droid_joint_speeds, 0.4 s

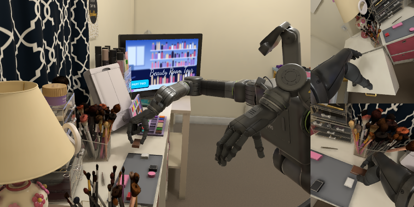R joints 95 56 -82 107 55 -61 86, 612 -215 66, 14 39 -91, 94 -34 0, 14, tips 15 26 124, 16 67 125, 7 44 64, -10 41 58, -22 41 52. L joints 114 74 -65 124 85 -94 48, 444 307 228, 0 0 -100, -100 0 0, 96, tips 15 12 123, 21 -106 124, 4 -106 125, -13 -107 122, -28 -104 102. Torso joints 145. Camera 837 956 568, -24 -93 -28, -97 24 3

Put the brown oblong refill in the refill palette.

[-0.07, 0.66, 0.04, 0.16, 0.32, 0.30, -0.50, 1.00, 0.000, 0.000, 0.000, 0.000, 0.000, 0.000, 0.000, 0.000, 0.000, 0.000, 0.000, 0.000, 0.000, 0.000, 0.000, -0.01, 0.00, 0.00, 0.00, 0.00, 0.00, 0.00, 0.00, 0.000, 0.000, 0.000, 0.000, 0.000, 0.000, 0.000, 0.000, 0.000, 0.000, 0.000, 0.000, 0.000, 0.000, 0.000, 0.001]
